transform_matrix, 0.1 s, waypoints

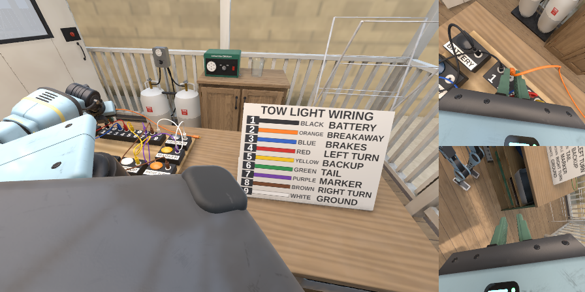R 421 -347 1113, 10 57 -81, 57 63 52, 21. L 5 893 961, 9 63 -78, 99 -12 2, 11. Base. Head 63 39. Camera 137 76 1356, 35 69 -63, 89 -45 0
right matrix: -0.813 0.574 0.100 0.421 0.518 0.635 0.573 -0.347 0.265 0.518 -0.813 1.113; gripper: 0.021
left matrix: 0.085 0.992 0.090 0.005 0.771 -0.123 0.625 0.893 0.632 0.016 -0.775 0.961; gripper: 0.011
base: 0.000 0.000 0.000
head: 1.101 0.682

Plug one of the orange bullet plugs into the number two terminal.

right matrix: -0.808 0.580 0.105 0.421 0.526 0.629 0.572 -0.347 0.266 0.517 -0.813 1.113
left matrix: 0.003 1.000 0.028 0.007 0.890 -0.016 0.455 0.893 0.455 0.024 -0.890 0.980; gripper: 0.000
head: 1.099 0.681
